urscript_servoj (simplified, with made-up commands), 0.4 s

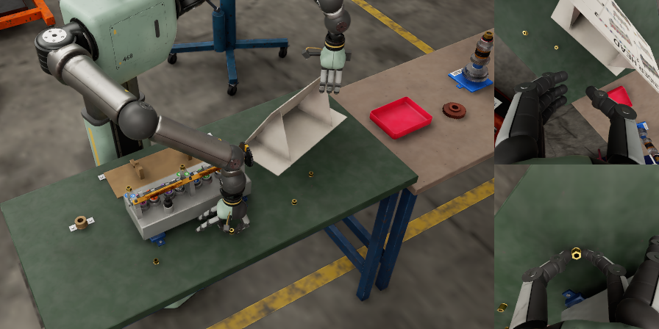R joints 85 3 -127 63 -56 13 -65, 581 -55 13, -4 -1 -100, -77 -64 4, 13, tips 0 -17 145, 23 103 129, 0 14 147, -23 103 129. L joints 128 51 -131 89 -80 23 69, 559 414 317, 1 -1 -100, -60 80 -1, 28, tips 0 24 145, 23 -22 146, 0 -22 146, -23 -23 147. Torso joints 856. Base. Camera 1395 -801 1438, -49 49 -72, 71 70 0
right: servoj([1.4910, 0.0504, -2.2113, 1.0968, -0.9731, 0.2273, -1.1302])
right: rq_move(228)
right: set_thumb([0.000, -0.017, 0.145])
right: set_index([0.023, 0.103, 0.129])
right: set_middle([0.000, 0.014, 0.147])
right: set_ring([-0.023, 0.103, 0.129])
left: servoj([2.2356, 0.8860, -2.2842, 1.5515, -1.3938, 0.3979, 1.2067])
left: rq_move(198)
left: set_thumb([0.000, 0.024, 0.145])
left: set_index([0.023, -0.022, 0.146])
left: set_middle([0.000, -0.022, 0.146])
left: set_ring([-0.023, -0.023, 0.147])
set_torso([0.856])
set_base([0.000, 0.000, 0.0000])

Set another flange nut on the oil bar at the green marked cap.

right: servoj([1.4905, 0.0497, -2.2117, 1.0958, -0.9735, 0.2281, -1.1305])
right: rq_move(255)
right: set_thumb([0.000, -0.006, 0.141])
right: set_index([0.023, 0.098, 0.133])
right: set_middle([0.000, -0.002, 0.140])
right: set_ring([-0.023, 0.098, 0.134])
left: rq_move(197)
left: set_thumb([0.000, 0.024, 0.144])
left: set_middle([0.000, -0.023, 0.146])
